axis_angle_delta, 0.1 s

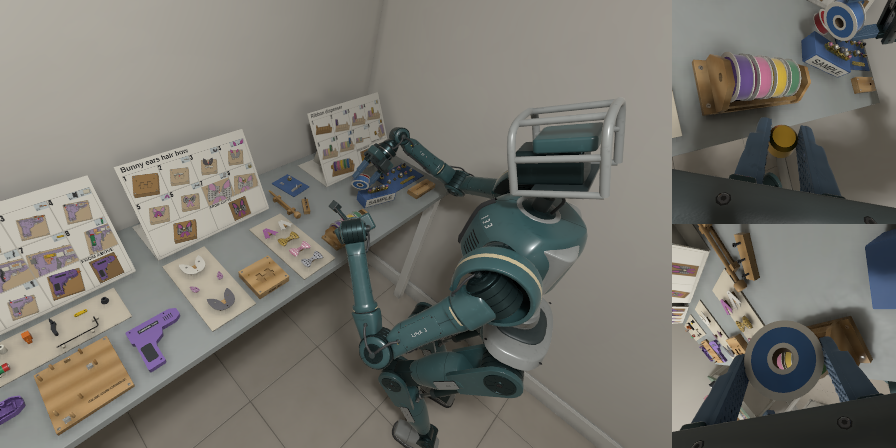R 559 -170 142, 27 67 -70, -47 -54 -70, 65. L 454 62 144, 25 -75 -61, -60 -61 52, 24. Base. Camera 157 850 894, 32 -67 -67, -85 -51 11

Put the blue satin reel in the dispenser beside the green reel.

right position: -1.8 2.1 0.1; rotation: 0.37 0.69 -0.62 23.4; gripper: 6.0
left position: 0.4 6.2 1.3; rotation: -0.11 0.88 0.46 7.6; gripper: 1.9
